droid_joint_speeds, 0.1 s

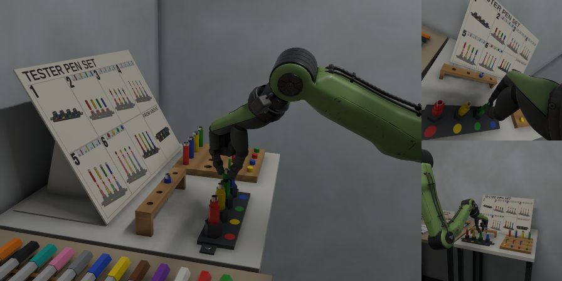R joints -3 18 120 -81 28, 456 -264 934, 4 -2 -100, 93 -36 4, 3, tips 16 33 124, 16 59 126, 7 44 67, -10 41 60. Torso joints 812. Camera 269 366 1208, 31 -90 -31, -94 -34 3

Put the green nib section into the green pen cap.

[-0.03, -0.01, -0.06, 0.10, -0.02, 1.00, 0.000, 0.000, 0.000, 0.000, 0.000, 0.000, 0.000, 0.000, 0.000, 0.000, 0.000, 0.000, 0.000]
